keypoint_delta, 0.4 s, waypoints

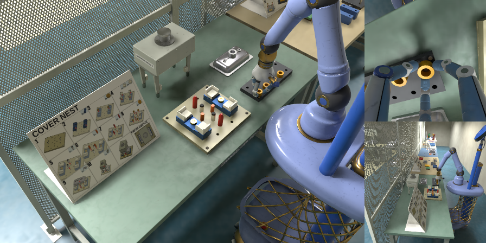R 339 1107 1114, 1 100 0, -100 1 8, 30, tips 0 -23 146, 21 12 146, -20 11 146. Base. Camera 1146, 0 76 65, 100 0 0

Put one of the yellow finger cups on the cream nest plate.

R500500500480500501519500498t500504500i495497500m505497500 B500500500
